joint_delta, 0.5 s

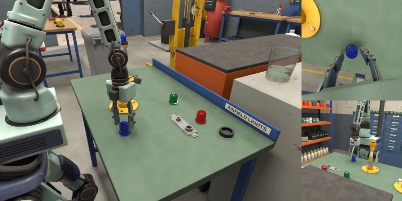R joints -20 25 -15 143 27 14 -50, 321 27 856, 1 0 -100, 50 -87 0, 63. Torso joints 381. Base. Camera 108 -612 1335, 41 77 -49, 88 -47 0

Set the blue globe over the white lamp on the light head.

R540529541498520467478500 B500500500
